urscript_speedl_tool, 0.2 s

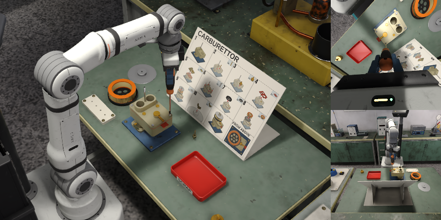R 9 1008 1084, 0 100 -1, -10 1 100, 31. Base. Camera 1292, 0 73 68, 100 0 0

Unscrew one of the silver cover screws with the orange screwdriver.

speedl(in_tool([-0.006, 0.007, 0.000, -0.02, 0.01, 2.15]), a=5)
rq_move(255)
set_base([0.000, 0.000, 0.00])
